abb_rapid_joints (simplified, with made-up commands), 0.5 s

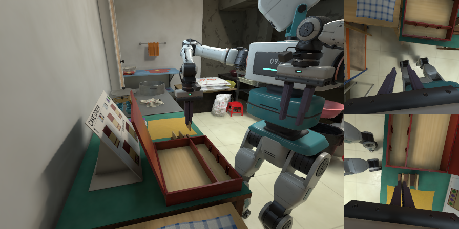R joints 112 53 -120 118 95 -72 -12, 400 -237 891, 1 1 -100, 95 -30 1, 5. L joints 103 47 -74 137 -65 100 -87, 270 160 1028, 0 0 -100, 0 -100 0, 40. Torso joints 346. Base. Camera 844 429 1260, -43 -82 -38, -88 48 -2
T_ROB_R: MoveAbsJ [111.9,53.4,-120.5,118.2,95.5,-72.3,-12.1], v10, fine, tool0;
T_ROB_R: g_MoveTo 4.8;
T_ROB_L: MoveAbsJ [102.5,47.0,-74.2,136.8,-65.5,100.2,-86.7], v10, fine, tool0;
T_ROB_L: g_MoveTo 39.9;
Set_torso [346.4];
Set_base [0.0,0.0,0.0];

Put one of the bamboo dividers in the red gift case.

T_ROB_R: MoveAbsJ [114.7,31.5,-114.5,109.6,104.4,-72.2,35.9], v300, fine, tool0;
T_ROB_R: g_MoveTo 0.3;
T_ROB_L: MoveAbsJ [102.6,47.0,-74.2,136.8,-65.4,100.2,-86.6], v10, fine, tool0;
